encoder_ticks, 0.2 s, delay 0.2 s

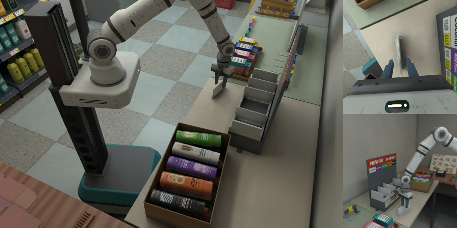R joints -19 53 96 0 31 -37, 591 186 67, -1 0 -100, 83 -56 -1, 35. Torso joints 608. Base. Camera 456 -936 937, -8 70 -71, 99 11 -1
1829,2651,3143,2053,2400,1625,35,608,0,0,2048

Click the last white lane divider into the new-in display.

1829,2707,3123,2054,2365,1618,16,608,0,0,2048
